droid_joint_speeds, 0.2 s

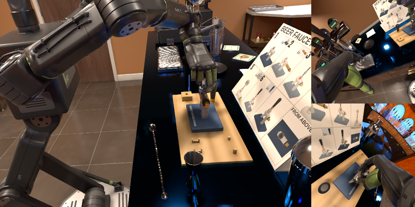R joints 120 11 -125 76 99 -99 133, 549 -157 1075, 0 0 -100, 15 -99 0, 20, tips 17 29 124, 24 62 125, 6 66 125, -10 43 56, -22 42 51. L joints 118 67 -58 127 101 -110 61, 322 262 1250, 0 0 -100, -100 0 0, 96, tips 15 12 123, 21 -106 124, 4 -106 125, -13 -107 122, -28 -104 102. Torso joints 439. Base. Camera 329 -750 1406, 8 85 -53, 99 -14 -8

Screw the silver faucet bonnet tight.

[-0.09, -0.12, 0.01, -0.33, 0.20, -0.26, 0.33, 0.95, -0.005, 0.009, -0.007, 0.001, -0.007, -0.005, -0.002, -0.012, -0.013, 0.000, 0.000, 0.000, 0.000, 0.000, 0.000, 0.00, 0.00, 0.00, 0.00, 0.00, 0.00, 0.00, 0.00, 0.000, 0.000, 0.000, 0.000, 0.000, 0.000, 0.000, 0.000, 0.000, 0.000, 0.000, 0.000, 0.000, 0.000, 0.000, 0.000, 0.000, 0.000, 0.00]
